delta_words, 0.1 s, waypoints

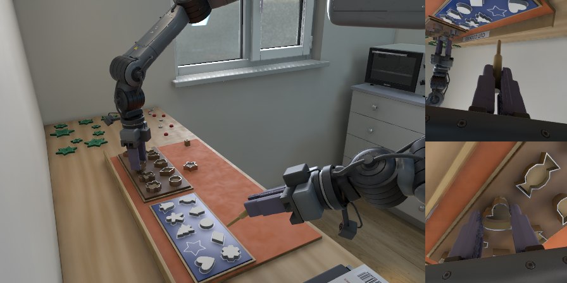R -243 448 907, 1 100 0, 20 0 98, 38. L 67 332 490, -80 47 39, -44 -1 -90, 11. Base. Camera 499, -1 39 92, 100 3 0

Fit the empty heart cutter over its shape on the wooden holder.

R down 2 cw 1 close 10 L up 1 close 11 B500500500
